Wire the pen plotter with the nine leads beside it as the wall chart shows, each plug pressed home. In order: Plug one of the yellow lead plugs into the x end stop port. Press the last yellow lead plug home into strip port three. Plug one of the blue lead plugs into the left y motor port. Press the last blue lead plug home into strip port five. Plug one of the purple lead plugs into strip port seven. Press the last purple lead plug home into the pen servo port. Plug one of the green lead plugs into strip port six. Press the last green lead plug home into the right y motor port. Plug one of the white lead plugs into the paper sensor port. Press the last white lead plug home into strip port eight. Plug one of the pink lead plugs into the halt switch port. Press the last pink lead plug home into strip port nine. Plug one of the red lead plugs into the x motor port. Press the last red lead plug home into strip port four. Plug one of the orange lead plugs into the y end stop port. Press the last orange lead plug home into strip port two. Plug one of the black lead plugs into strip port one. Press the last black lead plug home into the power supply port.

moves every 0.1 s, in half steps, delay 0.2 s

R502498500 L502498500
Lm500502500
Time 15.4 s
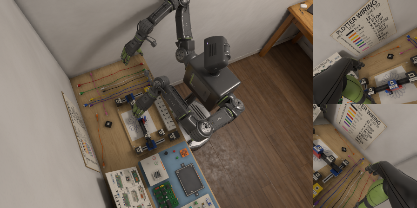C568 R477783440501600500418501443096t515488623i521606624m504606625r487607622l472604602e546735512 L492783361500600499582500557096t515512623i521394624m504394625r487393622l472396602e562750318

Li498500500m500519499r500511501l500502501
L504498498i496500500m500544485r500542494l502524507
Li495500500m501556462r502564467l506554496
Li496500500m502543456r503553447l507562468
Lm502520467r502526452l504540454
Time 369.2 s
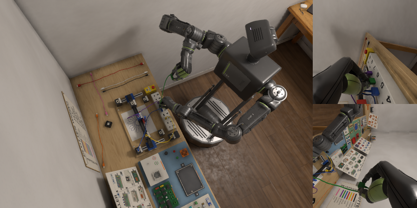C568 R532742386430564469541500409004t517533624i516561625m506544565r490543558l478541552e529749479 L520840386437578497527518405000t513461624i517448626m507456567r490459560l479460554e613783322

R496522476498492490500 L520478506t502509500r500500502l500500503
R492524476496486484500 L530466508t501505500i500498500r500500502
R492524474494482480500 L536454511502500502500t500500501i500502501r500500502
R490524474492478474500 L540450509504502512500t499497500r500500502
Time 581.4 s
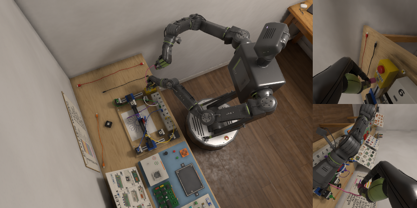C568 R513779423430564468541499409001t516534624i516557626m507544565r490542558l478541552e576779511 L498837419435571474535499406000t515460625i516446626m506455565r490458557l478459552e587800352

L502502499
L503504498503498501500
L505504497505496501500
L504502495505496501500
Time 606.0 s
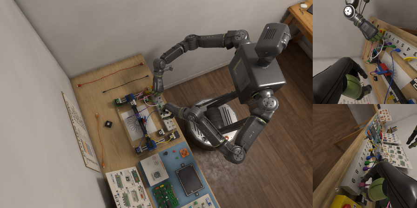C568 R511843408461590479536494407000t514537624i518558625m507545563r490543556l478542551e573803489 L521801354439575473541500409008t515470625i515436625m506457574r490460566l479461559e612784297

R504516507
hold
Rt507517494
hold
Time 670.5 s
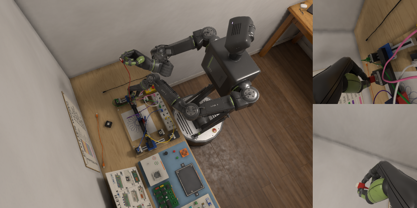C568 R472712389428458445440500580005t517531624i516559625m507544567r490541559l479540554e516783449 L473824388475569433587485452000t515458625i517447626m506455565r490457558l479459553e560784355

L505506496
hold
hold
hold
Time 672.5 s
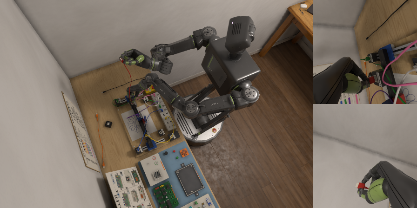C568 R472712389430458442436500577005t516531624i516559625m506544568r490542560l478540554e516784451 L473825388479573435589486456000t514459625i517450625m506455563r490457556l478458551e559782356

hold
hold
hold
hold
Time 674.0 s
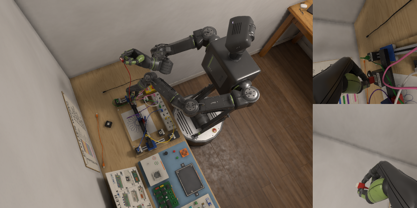C568 R472712389430457442436500577005t516531624i516559625m506544568r490542560l478540554e516784451 L473825388485574435591485462000t514459625i517450625m506455563r490457556l478458551e559781359

L507518496
L507518494
L509518495
L510518497
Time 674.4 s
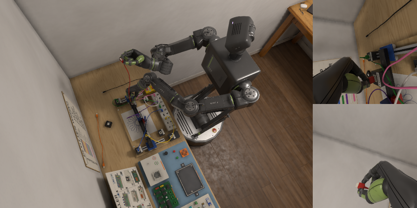C568 R472712389430458442436500577005t516531624i516559625m506544568r490542560l478540554e516784451 L473825387486575435591484462000t514459625i517450625m506455563r490457556l478458551e559782359

hold
hold
hold
L507522496
L509526495
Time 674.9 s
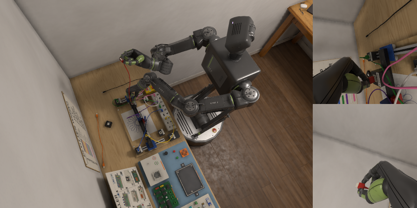C568 R472712389430458442436500577005t516531624i516559625m506544568r490542560l478540554e516784451 L473825388486575435591484462000t514459625i517450625m506455563r490457556l478458551e559782359

L509526495
hold
L507520496
L508520498
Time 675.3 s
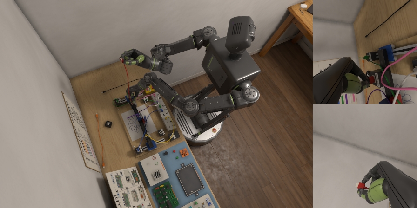C568 R472712389430458442436500577005t516531624i516559625m506544568r490542560l478540554e516784451 L473826388486575435591485462000t514459625i517450625m506455563r490457556l478458551e559782359

L507520496
L506518492
L507518494
L509518495
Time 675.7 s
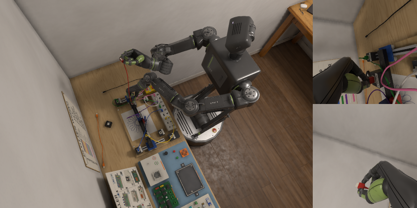C568 R472712389430458442436500577005t516531624i516559625m506544568r490542560l478540554e516784451 L473826388486574435591484462000t514459625i517450625m506455563r490457556l478458551e559782360

hold
L507518494
hold
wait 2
Rt501506498i500495499 L507512496t502486496i502511496
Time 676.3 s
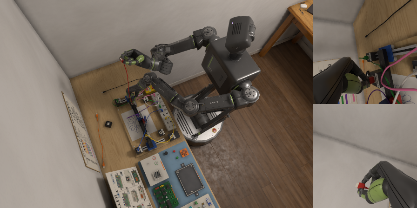C568 R472712389430458442436500577005t516531624i516559625m506544568r490542560l478540554e516784451 L473826388486575435591484462000t514459625i517450625m506455563r490457556l478458551e559782360

Rt501508498i501494499 L505508496t502484495i502513495
Rm500500499r500500499l501500499 L506504498t502491497i501507497m500501502r500501502l500501501
Ri501492498 L506502498t502503499i500495500m500500506r500501503l501501503
R501502496503498495500m500501498r500500498 L504500499t502511499i498484501m500501510r500502508l501502507
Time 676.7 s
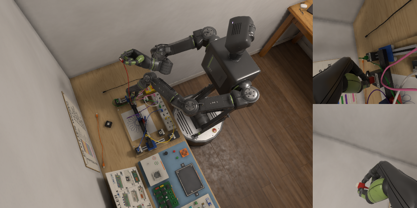C568 R472712389430458442436500577004t517532624i516560626m506544568r490542560l478540554e516784451 L473826388486575435591484462000t513459625i517450625m506455563r490457556l478459551e559782360

R500506494507496490500e497494505 L506498500t501511499i498484500m500500509r500501505l501501505
R500512492513492486500 L507492502501504502500t501510499i498481499
R493516490516490483500 L508486506504508505500t500505500i498483499m500500502r500500502l500500502
R490522486521488479500 L510482507505514509500t500501500i499492499
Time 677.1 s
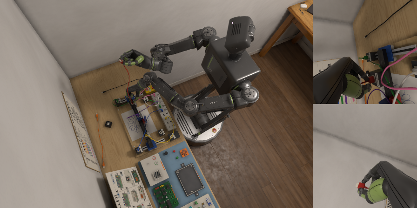C568 R472713388430463439435500576005t517532624i515560626m506545566r490542559l479540553e516783451 L473826388487575435591483462004t515468624i516442625m506456573r490459562l479461557e558782360

R491524484524484476500 L514478506504520513500i500501501r500500502
R493528481528480473500e494484514 L519476507505526517500i500505501r500500502l500500502
R493530481532476472500 L524474504507530519500i500505501
R494534481535474471500i501492497r500501499l500501499 L525474501508536521500r500501501e530508423
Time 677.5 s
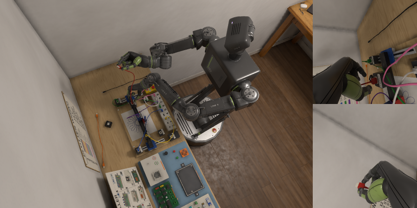C568 R469720385433485428427500568005t517532624i515560626m506545566r490542558l479540553e515783453 L474822390473575440587492451012t515471624i515431625m506456574r490459564l478461558e560782353

R496536480538470473500m500500499 L527474499509540524500i500502500r500501501l501500500e537510419
R499536482539466476500 L532476495510542526500e545514416
R503536482540464478500t500509497i501491497 L533478493510544528500e552516419
R508536483539462483500t500511497i501489497m500500499r499500499l500500499 L535476490510544528500
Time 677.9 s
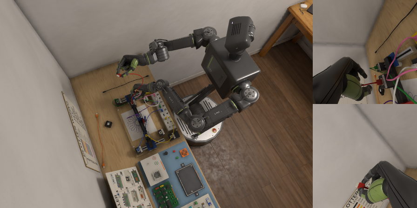C568 R468729380449518416415500552005t517532624i516559626m506545565r490542558l479541552e514778457 L478817392446571455570508429010t515471624i515435625m506456574r490460566l479461560e566784337

R512532484537460485500t500512496i502488496m500500498 L536476488510544528500t500503500i500497500
R516534485537458490500t501510497i502489497r500501498 L535478486510546528500
R519534486535458492500t500509498i501491497r500501499 L537478483511546530500
R523532487534456496500t500507498i501493498 L538478481510544528500
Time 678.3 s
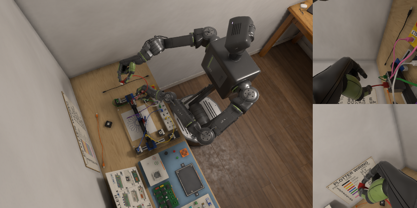C568 R470738377478547415403500525005t516532624i516559626m506545564r490542557l478541552e513775460 L485812391422559482540526412012t515472624i515434625m506456574r490460566l479461559e578787321

R528530488531454499500m500500501r500500501 L540476478510544528500
R528530490527450499500m500500502r500499501l501500501 L541474476510544528500
R528530490522448496500 L542472471510546528500
R526528490517446495500 L544468465510544528500
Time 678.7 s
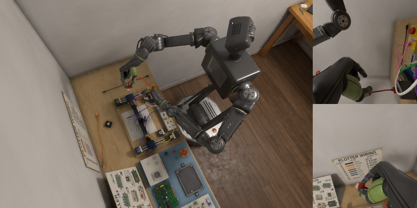C568 R476746374506567426400500492005t516532624i516559626m506545563r490543557l478541551e512772461 L492806388410541514502537407014t515474624i515433625m506456574r490460566l479461559e590786309

R526526488512446497500 L548464455509540524500
R526524488506444498500 L553456445507528517500
R525522487502444501500 L557446436503516510500
R526522488497444505500 L555442432
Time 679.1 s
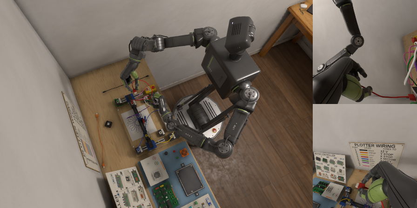C568 R482753372535574442411506454005t516532624i516559626m506545565r490542557l479541552e513771459 L502799380413522543468540414014t515474624i515433625m506456574r490460566l479461559e598781302

R526520488493446510500t501508498i501492498 L552442429
R524520489487448514500t501507498i501493498 L548444426
R524518489484448517500 L543444425
R524518491481452520500 L534444436
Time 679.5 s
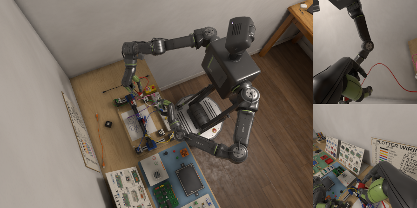C568 R488758370552575458437500422005t516532624i516559626m506545565r490542557l479541552e514772455 L514787365414519547463540416014t515474624i515433625m506456574r490460566l479461559e612773295

R524516491476456526500 L521444450
R523516493473458529500 L500448479
R524516495471462529500 L483456505
R524514497470466532500 L474470520
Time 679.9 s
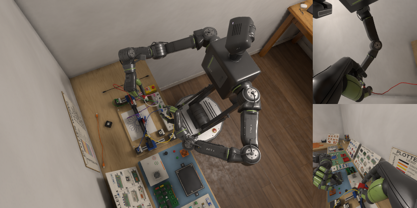C568 R493762367553577465469479407005t517532624i516559626m506545565r490542557l479541552e515776450 L520776352414519547463540416014t515474624i515433625m506456574r490460566l479461559e623767292

R524512497468468534500 L477484523
R524512495464472535500 L488492516500500500500
R526512495464474535500
R524512497464476535500
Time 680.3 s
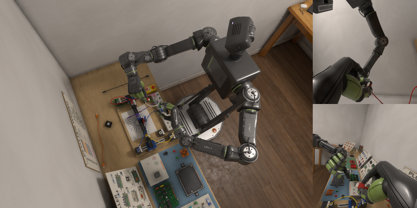C568 R497765366544580459500454411005t517532624i516559626m506545565r490542557l479541552e516782448 L515771355414520547463540416014t515474624i515433625m506456574r490460566l479461559e619764293

R522510498464480533500
R520510498465484531500e508534506
R516510499468486528500e502524516 Le496494501
R513508502474488524500e502518514
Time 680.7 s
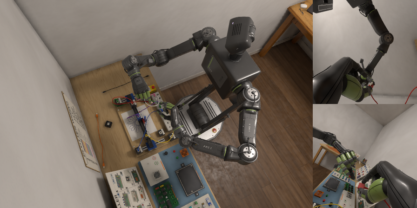C568 R502768363532576444528436428005t517532624i516559626m506545565r490542557l479541552e519791448 L516770355414520547463540416014t515474624i515433625m506456574r490460566l479461559e618764293

R511506503478490519500e503514510
R511504501482492516500e502510508
R508504500487494512500e502506506
R504502501491498507500e499502502
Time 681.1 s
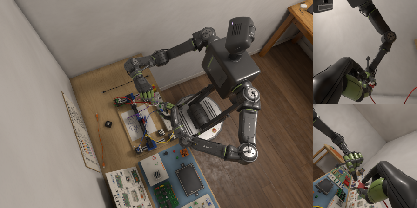C568 R504769363524569432544430444005t517532624i516559626m506545565r490542557l479541552e520796451 L515770355414520547463540416014t515474624i515433625m506456574r490460566l479461559e618763294

hold
R501498504500500500500
hold
hold
hold
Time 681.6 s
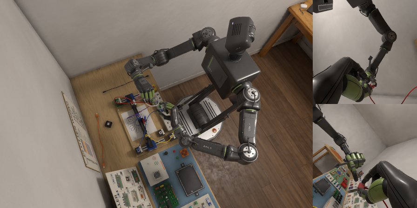C568 R504770362523567429548429448005t517532624i516559626m506545565r490542557l479541552e520797452 L516770355414520547463540416014t515474624i515433625m506456574r490460566l479461559e618763294

L501498504
R502498506 L502498506
Rt499507499r500500501
hold
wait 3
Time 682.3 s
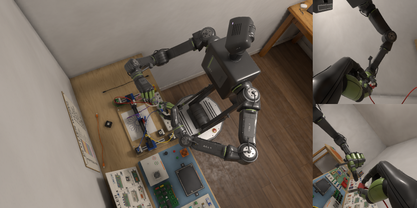C568 R504770362523567429548429448005t516532625i516559626m506545565r490542558l479541552e520797452 L516770356414520547463540416014t515474624i515433625m506456574r490460566l479461559e618763294

L495500505t500497500i500501500
L490500507498498501500t501493499i501506499m500500499r500500499l500500499
L486500510498496501500t500498500i500501500m499500500r500500499l500501500
Rt501507498 L482500511498496501500t500493499i500506499m500500499l500500499
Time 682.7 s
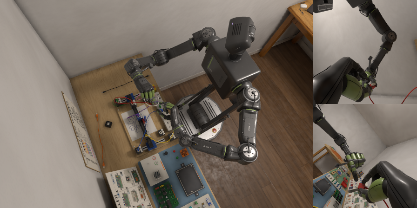C568 R504770362523567429548429448005t515532625i516559626m506545565r490542558l479541552e520797452 L515771356414520547463540416014t515473624i515433625m506456574r490460566l479461559e618763294

L481500512498496501500t499500500i499500500m500500501l500500501
L481500512498496501500t500494499i500506499m500500499r500500499l500500499
L481502512498496501500t500499500i500501500m500500501r500500501l500500501
L482500511498496501500t500503501i500499501
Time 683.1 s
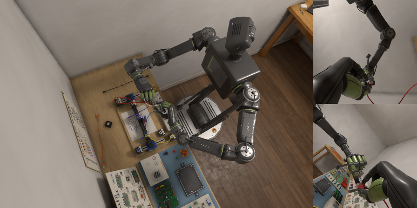C568 R504770362523567429548429448005t515532625i516559626m506545565r490542558l479541552e520797452 L511771357413520545465539415005t515467624i515437625m506456573r490460565l479461559e615763294

L488500510
L492500509501498502500
hold
L499498502500498500500
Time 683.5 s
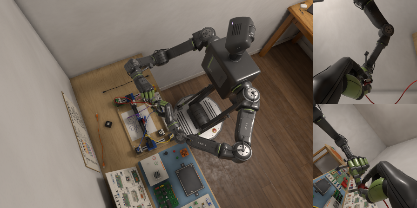C568 R504770362523567429548429448005t516532625i516559626m506545565r490542558l479541552e520797452 L507772359412520543467538414007t515469624i515437625m506456574r490460566l479461560e611764295

hold
hold
L502496506
L502496508499500498500t500494500i500506500
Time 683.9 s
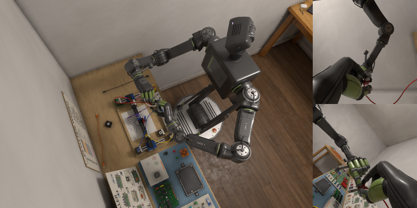C568 R504770362523567429548429448005t516532625i516559626m506545565r490542558l479541552e520797452 L506772359411520541468538413009t515470625i515437626m506456574r490460566l479461560e611764296

L502496508
Lt500494500i501506500
Rt502507498 Lt500494500i501506500
Lt500498500i500502500
